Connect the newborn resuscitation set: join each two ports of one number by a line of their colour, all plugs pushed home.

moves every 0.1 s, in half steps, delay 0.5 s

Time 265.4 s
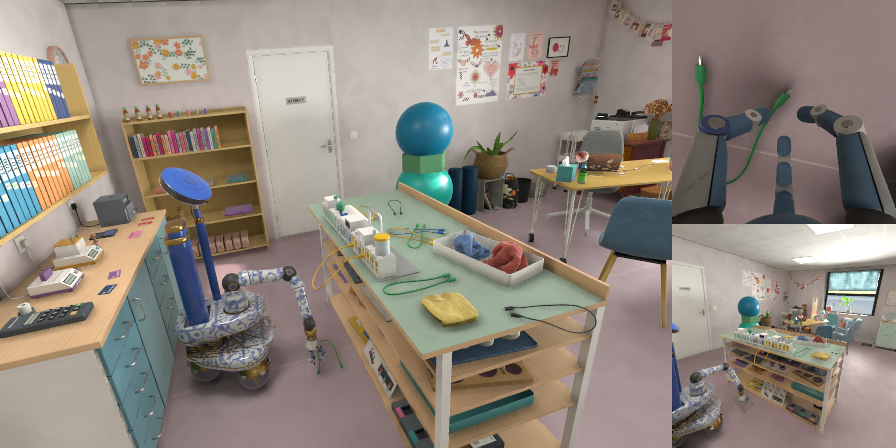C521 R432888691507599490400507503036t500474646i522512647m477513647e402762739

R497486529475540470500e505468491
R495482529476540467500e492494513
R494486527478540467500
R494486527480542465500
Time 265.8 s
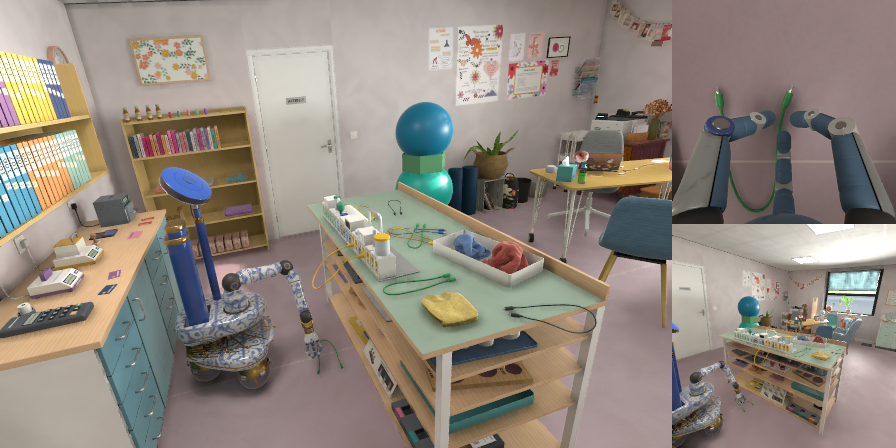C521 R431885696515594470408524530020t500480644i515508644m485508644e395759755

R494488527482544464500
R497488529484544464500
R498488525484544464500
R497490521489536469500
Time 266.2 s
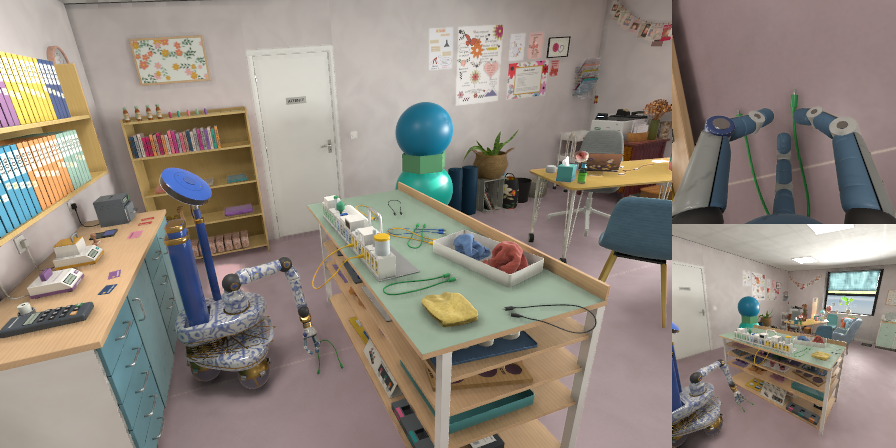C521 R430881702522580444431554549028t500478646i519511647m481511646e394754757

R498492512492526479500
R499496508496514488500
hold
hold
